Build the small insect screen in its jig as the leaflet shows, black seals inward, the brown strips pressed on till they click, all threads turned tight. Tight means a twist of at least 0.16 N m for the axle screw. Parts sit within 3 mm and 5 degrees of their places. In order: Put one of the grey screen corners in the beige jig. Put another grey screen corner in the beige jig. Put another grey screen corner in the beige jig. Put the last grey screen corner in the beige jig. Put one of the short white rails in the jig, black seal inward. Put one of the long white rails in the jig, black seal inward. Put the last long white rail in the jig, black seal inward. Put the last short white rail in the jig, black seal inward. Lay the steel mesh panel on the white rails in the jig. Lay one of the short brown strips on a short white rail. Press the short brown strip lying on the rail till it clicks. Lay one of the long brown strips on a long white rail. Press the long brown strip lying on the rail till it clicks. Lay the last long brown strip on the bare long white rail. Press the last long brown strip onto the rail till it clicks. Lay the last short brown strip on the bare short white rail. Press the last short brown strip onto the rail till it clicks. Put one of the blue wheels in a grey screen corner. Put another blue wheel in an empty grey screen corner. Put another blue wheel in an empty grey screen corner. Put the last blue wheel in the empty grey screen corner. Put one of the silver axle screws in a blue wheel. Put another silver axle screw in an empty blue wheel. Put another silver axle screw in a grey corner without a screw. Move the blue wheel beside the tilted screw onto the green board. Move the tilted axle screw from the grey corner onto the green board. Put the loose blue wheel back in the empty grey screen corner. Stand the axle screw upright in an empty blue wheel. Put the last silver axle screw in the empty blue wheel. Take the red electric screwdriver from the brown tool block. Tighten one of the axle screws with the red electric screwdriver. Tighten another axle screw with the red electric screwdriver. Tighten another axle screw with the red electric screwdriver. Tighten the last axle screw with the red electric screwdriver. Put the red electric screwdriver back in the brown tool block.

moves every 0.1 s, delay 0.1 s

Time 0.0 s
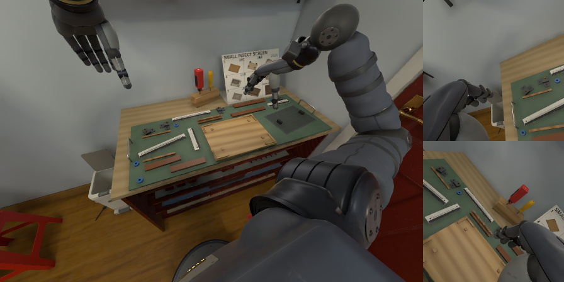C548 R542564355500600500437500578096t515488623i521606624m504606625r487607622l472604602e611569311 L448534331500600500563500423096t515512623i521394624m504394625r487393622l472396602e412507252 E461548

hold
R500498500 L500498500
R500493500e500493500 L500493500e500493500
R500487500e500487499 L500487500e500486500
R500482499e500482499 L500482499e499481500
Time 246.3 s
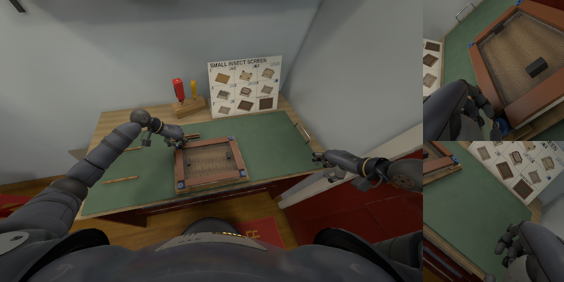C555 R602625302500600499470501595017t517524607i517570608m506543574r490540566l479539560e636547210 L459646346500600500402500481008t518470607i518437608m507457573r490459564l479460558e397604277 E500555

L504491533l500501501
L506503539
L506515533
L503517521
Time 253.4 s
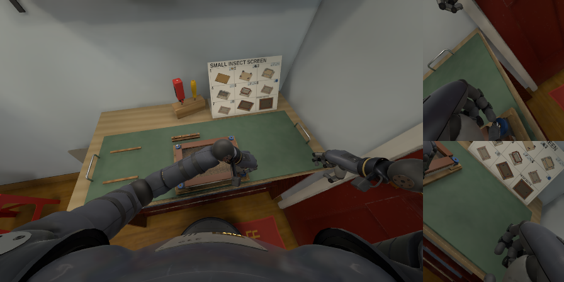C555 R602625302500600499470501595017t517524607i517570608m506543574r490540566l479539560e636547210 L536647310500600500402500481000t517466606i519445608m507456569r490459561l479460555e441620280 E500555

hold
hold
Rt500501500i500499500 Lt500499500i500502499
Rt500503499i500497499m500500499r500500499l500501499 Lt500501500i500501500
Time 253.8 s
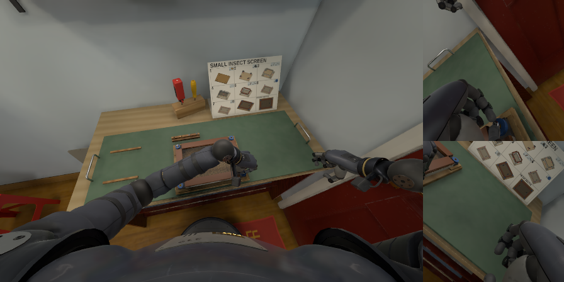C555 R602625302500600499470501595017t517524607i517570608m506543574r490540566l479539560e636547210 L537648310500600500402500481000t517465606i519445608m507456569r490459561l479460555e441621280 E500555

Ri500497500m500501500r500500501l500501500 Lt500502500i500498500
Rt500501499i500499500m500501500r500501500 Lt500503500i500497500
Rt500503499i500497499m500500498r500501499l501500499 Lt500504500i499494500
Rt500499500i500499500m500499500r500501500l501500500 Lt500502500i499493500m500500502r500500502l500500502
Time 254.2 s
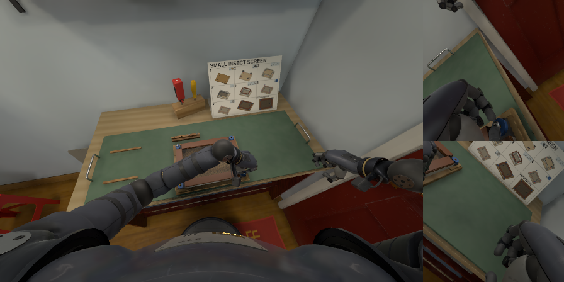C555 R602625302500600499470501595013t517527606i517567607m506544574r490541566l479540559e636547210 L537648310500600500402500481005t517469606i518442608m507456569r490459561l479460555e441621280 E500555

Rt500501500i500497500m500499500r500500499l500500499 Lm500501503r500501503
Rt500501501i500499501m500500501r500499501l500500501 Lm500501503r500502503
Rt500501500i500499500r500499500 Lm500500503r500501503l500500502
Rt500501500r500500501
R491501506 L498495500m499499502
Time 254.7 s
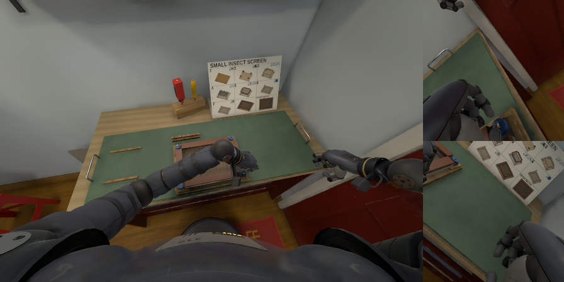C555 R602625302500600499470501595010t517529606i518565607m506543574r490540566l479539560e636547210 L537648310500600500402500481008t517469606i518437608m507457573r490460565l479460558e441621280 E500555

R475504517500501500500 L495485501500499500500l500501501
R461506526 L483482504500497500500
R455507530500501500500 L466487506500495500500
R453506530500502500500 L452492506499494500500e465503486
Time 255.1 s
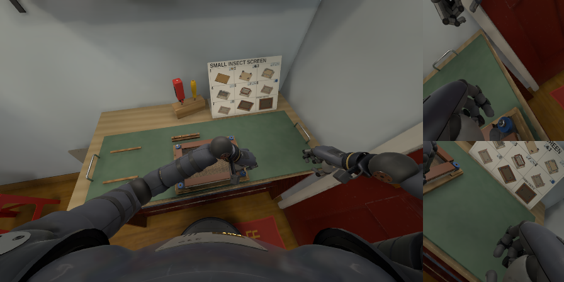C555 R592627309500600499471501596009t517529606i518565607m506543574r490540566l479539560e638550222 L533643311500600501402500479008t517469606i518436608m506456574r490460565l479461559e439620281 E500555

R452505528 L447492505499493500500e469509473
R452506527501501500500 L446493504500493500500e478514464
R453507528501502500500 L446494503500493501500e482514462
R454507528 L446494503500493501500e475506470
